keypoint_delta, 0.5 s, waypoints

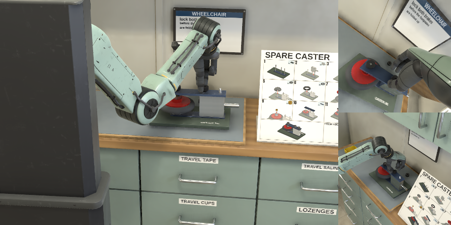R 107 747 1766, 0 100 0, 13 0 99, 36, tips 19 28 149, 31 82 150, 8 83 150, -13 48 78. Base. Camera 1788, 0 43 90, 100 0 0

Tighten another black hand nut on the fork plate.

R520500529501500505500499496t499505499i500500500m500501500r500500502 B500500500
